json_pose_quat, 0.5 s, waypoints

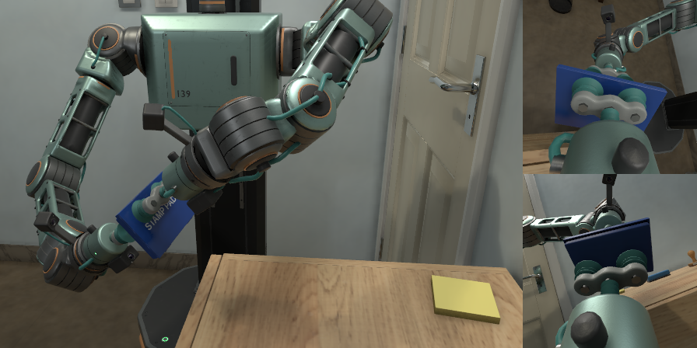R 630 -2 81, 26 75 61, 97 -21 -14, 40. L 642 25 118, -26 -74 -61, -96 22 15, 0. Camera 1185 234 378, -93 -10 -36, -10 99 0
{"right": {"position": [0.630, -0.002, 0.081], "rotation": [0.586, -0.380, -0.223, -0.680], "gripper": 0.040}, "left": {"position": [0.642, 0.025, 0.118], "rotation": [0.382, 0.585, -0.681, 0.219], "gripper": 0.000}}

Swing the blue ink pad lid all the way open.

{"right": {"position": [0.635, 0.008, 0.094], "rotation": [0.585, -0.381, -0.223, -0.680]}, "left": {"position": [0.642, 0.026, 0.118], "rotation": [0.381, 0.585, -0.682, 0.219]}}
